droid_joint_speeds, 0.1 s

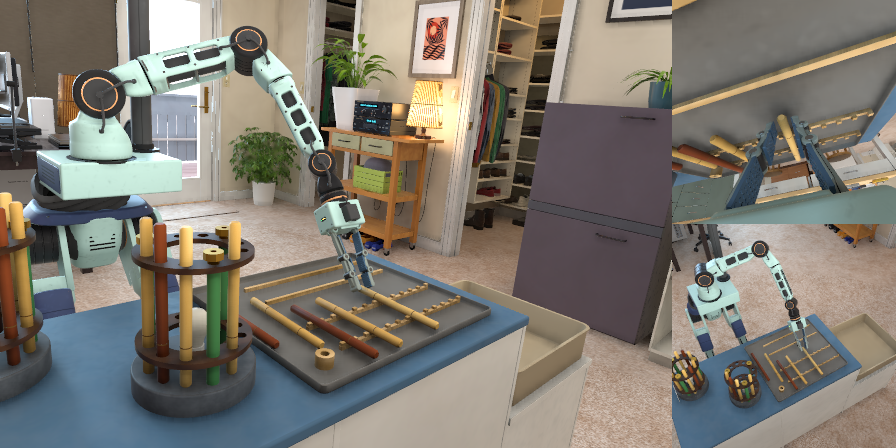R joints -74 65 -37 94 15 9 50, 535 379 741, 57 -2 -82, 3 100 0, 28. Torso joints 325. Base. Camera 1232 -363 1131, -71 66 -25, 67 74 7

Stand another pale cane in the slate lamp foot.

[0.00, 0.02, 0.00, -0.01, 0.00, -0.01, 0.00, 0.80, 0.000, 0.000, 0.000, 0.00]
